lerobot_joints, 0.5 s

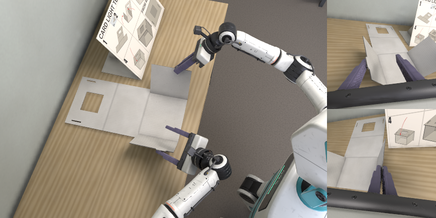R joints 56 42 -36 80 -104 73 5, 652 -233 132, 48 48 -73, 36 -87 -34, 6. L joints 85 23 -98 125 24 -96 -56, 516 45 141, 85 -2 -53, 19 -92 34, 84. Torso joints 315. Base. Camera 277 310 1223, 27 -31 -91, -81 -59 -4
{"right_j1.pos": 56.3, "right_j2.pos": 41.6, "right_j3.pos": -36.2, "right_j4.pos": 79.8, "right_j5.pos": -103.9, "right_j6.pos": 72.8, "right_j7.pos": 4.9, "right_grip.pos": 5, "left_j1.pos": 85.0, "left_j2.pos": 23.4, "left_j3.pos": -98.0, "left_j4.pos": 124.6, "left_j5.pos": 23.8, "left_j6.pos": -96.0, "left_j7.pos": -56.2, "left_grip.pos": 66, "t1.pos": 314.7, "forward.pos": 0.0, "left.pos": 0.0, "turn_left.pos": 0.0}

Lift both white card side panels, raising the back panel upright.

{"right_j1.pos": 56.5, "right_j2.pos": 41.3, "right_j3.pos": -36.7, "right_j4.pos": 83.0, "right_j5.pos": -104.9, "right_j6.pos": 73.2, "right_j7.pos": 8.7, "right_grip.pos": 0, "left_j1.pos": 86.0, "left_j2.pos": 20.9, "left_j3.pos": -97.0, "left_j4.pos": 122.3, "left_j5.pos": 23.8, "left_j6.pos": -94.1, "left_j7.pos": -58.1, "left_grip.pos": 65, "t1.pos": 314.6, "forward.pos": -0.1, "left.pos": 0.1, "turn_left.pos": 0.0}
